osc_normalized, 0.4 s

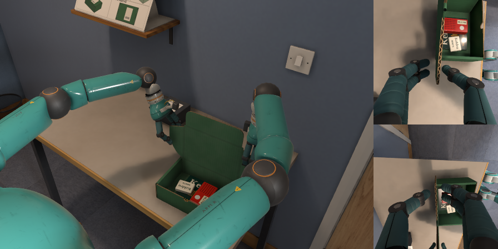R 653 -249 189, -2 1 -100, -100 0 2, 21, tips 0 -19 145, 12 19 147, -12 19 147. L 655 50 145, -3 -47 -88, -100 1 3, 24, tips 0 21 145, 12 -20 147, -12 -20 146. Base. Camera -71 -435 871, 68 40 -61, 52 -85 2

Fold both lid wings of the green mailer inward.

[0.003, 0.000, -0.006, 0.000, 0.000, 0.000, 0.80, 0.000, 0.036, -0.002, 0.000, -0.033, -0.003, 0.000, -0.034, -0.001, 0.005, -0.002, -0.001, 0.000, 0.000, 0.000, 0.77, 0.000, -0.023, 0.000, 0.000, 0.042, -0.008, 0.000, 0.028, 0.000, 0.000, 0.000, 0.000]
